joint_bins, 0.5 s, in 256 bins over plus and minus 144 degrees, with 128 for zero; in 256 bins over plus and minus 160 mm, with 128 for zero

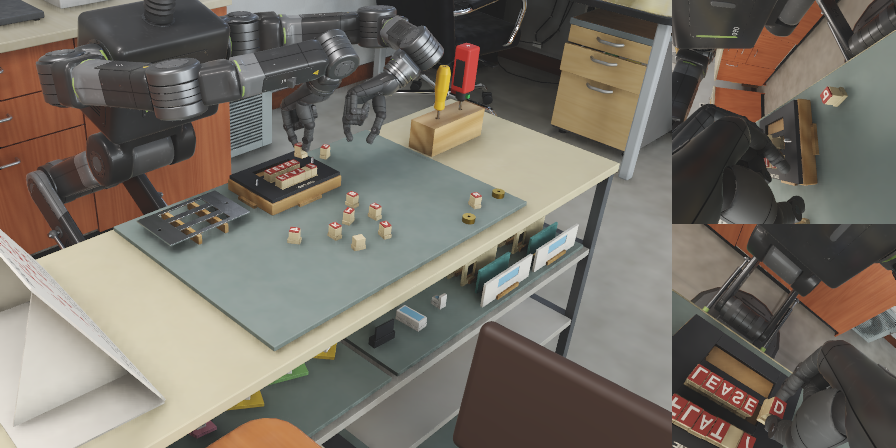R joints 116 -5 -87 66 128 -104 -102, 438 94 99, 13 0 -99, -99 1 -13, 6, tips 16 31 124, 16 60 126, 7 45 62, -10 43 56, -22 41 51. L joints 110 60 -86 93 140 -84 -121, 496 211 101, 32 -46 -83, 81 58 -1, 14, tips 16 -26 124, 15 -68 125, 7 -43 74, -10 -40 66, -21 -39 60. Torso joints 126. Base. Camera 1498 -897 793, -59 62 -52, 70 71 4

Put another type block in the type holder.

127 128 128 129 127 129 128 0 128 128 128 128 128 128 128 128 128 128 128 128 128 128 128 128 128 128 128 128 128 128 39 128 128 128 128 128 128 128 128 128 128 128 128 128 128 128 128 128 128 128
